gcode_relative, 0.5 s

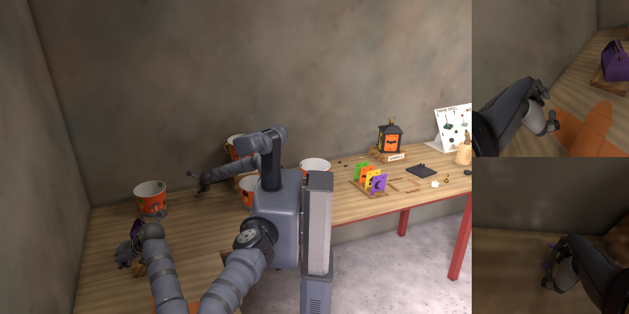R 589 -577 19, 41 6 -91, 14 -99 0, 15, tips 17 26 107, 17 68 108, 6 43 74, -10 40 66, -21 39 60. L 462 271 290, 10 -19 -98, -99 0 -10, 15, tips 17 -26 106, 17 -68 108, 6 -43 75, -10 -41 66, -22 -39 60. Base. Camera -122 1004 1063, 25 -87 -43, -97 -25 -7

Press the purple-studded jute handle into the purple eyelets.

T1 G91 G1 X3.6 Y2.1 Z-20.5 A0.5 B-0.1 C-0.5 S14.4
T2 G91 G1 X0.0 Y0.0 Z0.0 A0.0 B0.0 C0.0 S14.8
